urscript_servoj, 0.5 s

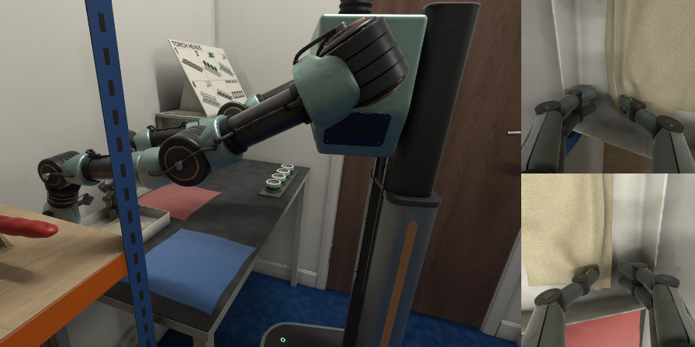R joints 56 -17 25 -13 -70 28, 688 -54 779, 21 0 -98, 96 -20 21, 26, tips 0 -22 145, 12 21 147, -12 21 147. L joints 54 -8 30 -3 -65 -7, 730 142 780, 32 -7 -95, -92 21 -32, 31, tips 0 25 145, 12 -23 147, -12 -23 147. Torso joints 681. Base. Camera 165 684 1216, 10 -93 -34, -99 -12 3
servoj([0.9734, -0.3013, 0.4360, -0.2312, -1.2263, 0.4918]) # right
rq_move(202) # right
set_thumb([0.000, -0.022, 0.145]) # right
set_index([0.012, 0.021, 0.147]) # right
set_middle([-0.012, 0.021, 0.147]) # right
servoj([0.9400, -0.1320, 0.5195, -0.0448, -1.1314, -0.1165]) # left
rq_move(193) # left
set_thumb([0.000, 0.025, 0.145]) # left
set_index([0.012, -0.023, 0.147]) # left
set_middle([-0.012, -0.023, 0.147]) # left
set_torso([0.681])
set_base([0.000, 0.000, 0.0000])

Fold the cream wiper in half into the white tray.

servoj([0.9388, -0.2773, 0.5945, -0.0850, -1.3990, 0.4240]) # right
rq_move(200) # right
set_index([0.012, 0.022, 0.146]) # right
servoj([0.9683, -0.1313, 0.5584, -0.0449, -1.2614, -0.1154]) # left
set_thumb([0.000, 0.025, 0.146]) # left
set_middle([-0.012, -0.024, 0.147]) # left
set_base([0.000, 0.000, 0.0001])
